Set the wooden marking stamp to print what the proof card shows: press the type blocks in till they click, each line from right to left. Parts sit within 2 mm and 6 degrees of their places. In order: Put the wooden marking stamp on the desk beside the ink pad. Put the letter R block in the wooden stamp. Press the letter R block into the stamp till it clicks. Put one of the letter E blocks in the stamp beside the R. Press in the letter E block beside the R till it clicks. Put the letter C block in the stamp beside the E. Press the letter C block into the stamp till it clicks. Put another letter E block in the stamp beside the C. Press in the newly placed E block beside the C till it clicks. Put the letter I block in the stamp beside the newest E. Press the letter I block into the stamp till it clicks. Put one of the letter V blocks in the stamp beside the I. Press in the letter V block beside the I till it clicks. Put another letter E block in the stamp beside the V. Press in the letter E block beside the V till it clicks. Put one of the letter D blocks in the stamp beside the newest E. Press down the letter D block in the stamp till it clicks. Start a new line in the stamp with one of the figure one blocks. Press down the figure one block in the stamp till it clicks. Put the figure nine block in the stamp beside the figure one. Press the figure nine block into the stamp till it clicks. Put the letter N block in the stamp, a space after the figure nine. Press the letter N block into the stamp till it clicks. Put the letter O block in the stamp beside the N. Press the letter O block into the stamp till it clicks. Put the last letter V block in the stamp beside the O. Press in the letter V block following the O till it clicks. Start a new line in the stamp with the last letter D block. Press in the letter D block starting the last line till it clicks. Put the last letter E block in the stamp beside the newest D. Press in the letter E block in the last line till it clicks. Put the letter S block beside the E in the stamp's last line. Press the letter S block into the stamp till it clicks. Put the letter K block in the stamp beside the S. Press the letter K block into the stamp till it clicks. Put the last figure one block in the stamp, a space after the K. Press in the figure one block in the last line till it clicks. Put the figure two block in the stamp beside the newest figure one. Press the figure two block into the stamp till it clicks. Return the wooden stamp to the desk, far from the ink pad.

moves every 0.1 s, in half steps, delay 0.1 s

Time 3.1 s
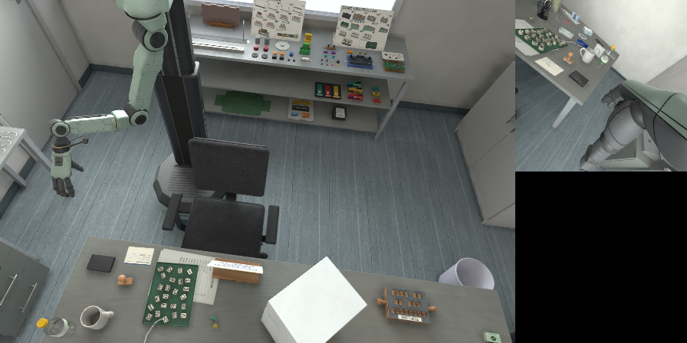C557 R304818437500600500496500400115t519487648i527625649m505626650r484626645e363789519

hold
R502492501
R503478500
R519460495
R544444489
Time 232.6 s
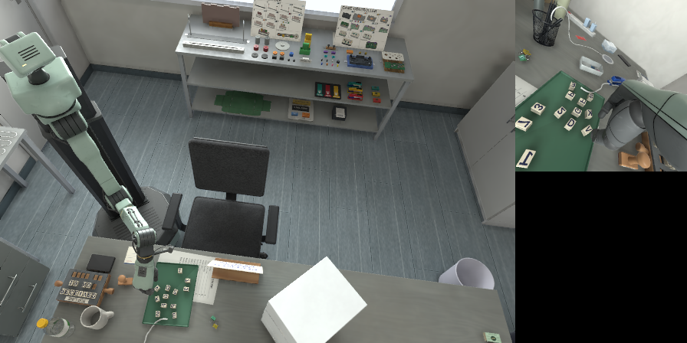C557 R404854331501600500473500404013t519533648i520580650m508552589r487549580e356828421

R500506500502550501500
R500506500500540500500
R502508501499526502500
R502508501500514503500
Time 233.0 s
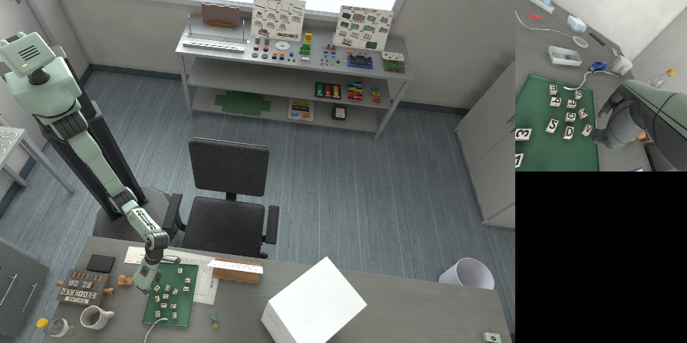C557 R404855331501600500441500419013t519533648i520580650m508552589r487549580e362824418

R500506500502506501500
hold
hold
hold
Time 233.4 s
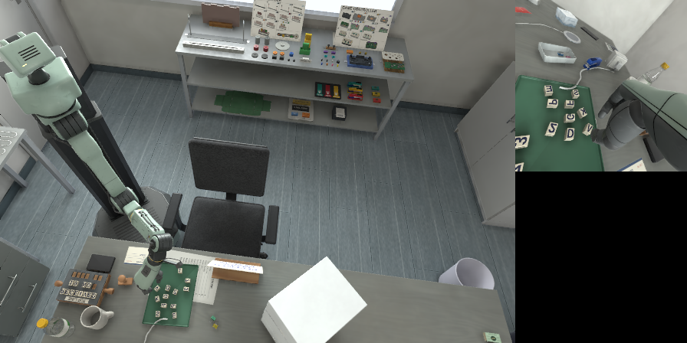C557 R404856331500600500438500422013t519533648i520580650m508552589r487549580e362824417

hold
R500510500
R500524497
R500540497500498500500
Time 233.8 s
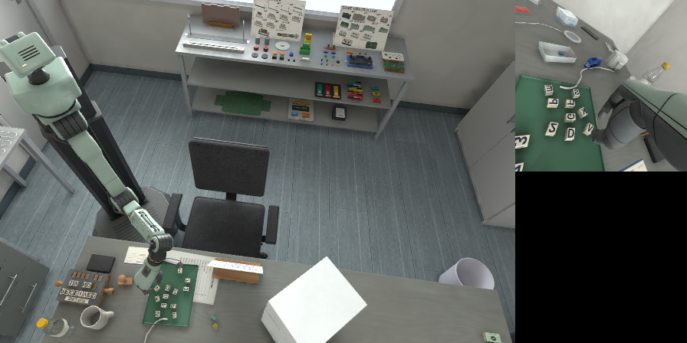C557 R404859331500600500438500422013t519533648i520580650m508552589r487549580e362824417

R498548499
R500538500
R500524500498500499500
R500512500
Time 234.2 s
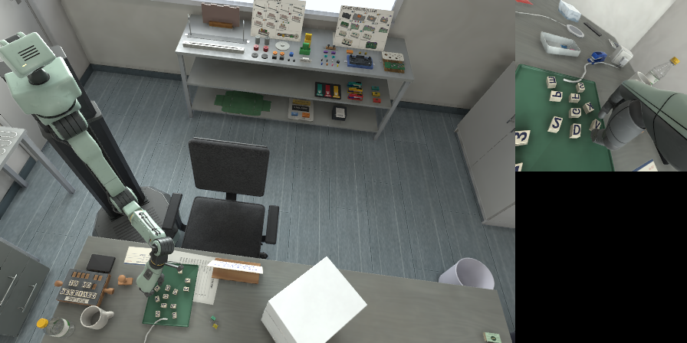C557 R404867331500600500438500421013t519533648i520580650m508552589r487549580e361825419

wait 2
Rt500501500
Rt500504500i500496500
hold
Rt500504500i500496500
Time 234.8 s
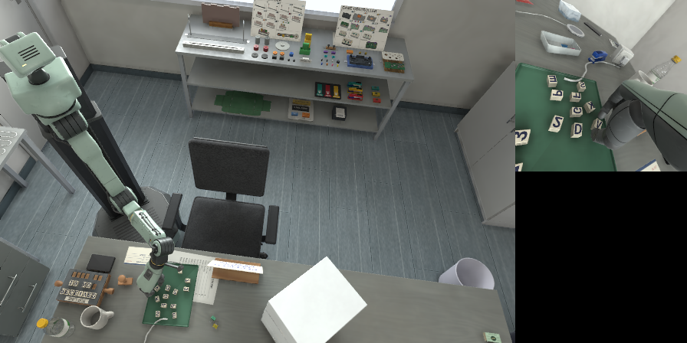C557 R404867331500600500438500421009t519536648i521577650m508552589r487549580e361825419

Rt500503500i500496500
Rt500499500i500499500
Rt501504499i501496499m500500499r500500499
Rt501509497i501491497m500500496r500500496
Rt501512497i502489497
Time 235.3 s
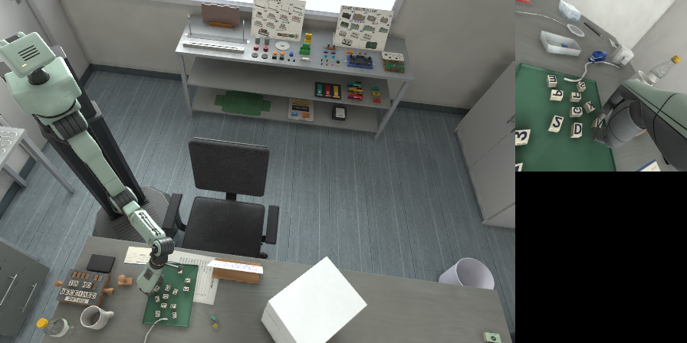C557 R404867331500600500438500421007t520537648i521575650m508552589r487549579e361825419

Rm500500496r500500496
Rt501511497i502489497m500500496r500500497
Rm500500496r500500497
R500498500m500500496r500500497
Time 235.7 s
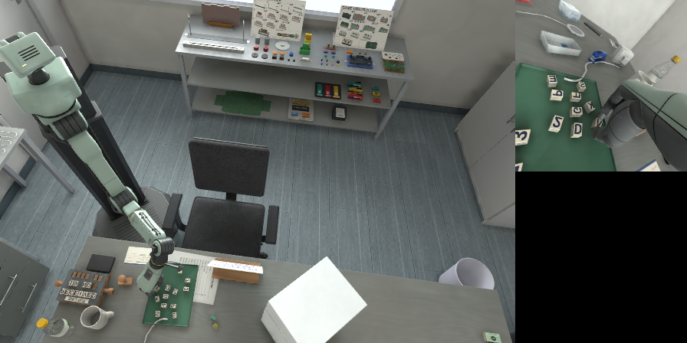C557 R404867331500600500438500421006t520538648i521574650m508552583r487549574e361825419

R500486500m500500496r500501497
R497470500500498500500
R487444500500496500500t501511497m500500497r500501497
R472422500500494500500
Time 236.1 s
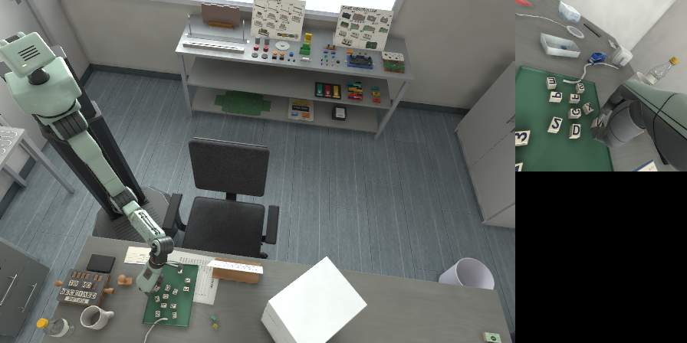C557 R403863331500600500439500421006t520538648i521574650m508552579r487550571e360825418

R449414500500490500500m500501498r500501498
R423422500502484501500
R402436498502480501500m500501499r499502499
R388454500500478500500
